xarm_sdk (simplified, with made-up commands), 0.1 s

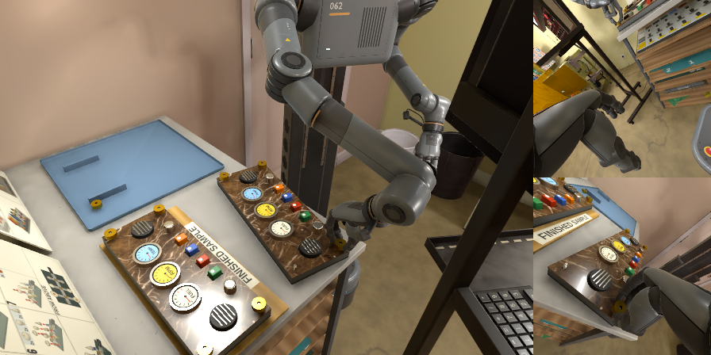R 567 -180 930, 0 1 -100, -94 -33 0, 18, tips 17 30 123, 25 66 124, 6 64 124, -13 40 63. L 252 250 842, 0 0 -100, -87 50 0, 80, tips 17 2 123, 28 -94 124, 6 -95 125, -17 -96 121. Base. Camera 1065 -492 1533, -77 20 -60, 24 97 1
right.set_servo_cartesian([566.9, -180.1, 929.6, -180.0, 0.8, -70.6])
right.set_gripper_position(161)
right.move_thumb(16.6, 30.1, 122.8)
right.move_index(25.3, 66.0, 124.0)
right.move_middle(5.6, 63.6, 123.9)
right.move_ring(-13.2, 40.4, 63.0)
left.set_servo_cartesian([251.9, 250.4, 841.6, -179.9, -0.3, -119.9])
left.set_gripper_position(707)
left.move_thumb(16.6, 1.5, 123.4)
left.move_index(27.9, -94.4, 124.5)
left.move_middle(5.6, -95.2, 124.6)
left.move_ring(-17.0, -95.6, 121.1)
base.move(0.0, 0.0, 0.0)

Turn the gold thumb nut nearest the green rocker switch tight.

right.set_servo_cartesian([565.8, -180.9, 929.6, -180.0, 0.8, -93.8])
right.set_gripper_position(31)
right.move_thumb(18.8, 49.2, 116.0)
right.move_index(24.3, 55.0, 121.1)
right.move_middle(5.6, 53.7, 120.0)
right.move_ring(-13.2, 40.4, 60.8)
left.set_servo_cartesian([251.7, 250.3, 841.7, -179.9, -0.3, -119.9])
left.set_gripper_position(711)
left.move_thumb(16.2, 1.4, 123.5)
left.move_middle(5.6, -94.5, 124.6)
left.move_ring(-16.5, -95.5, 121.1)
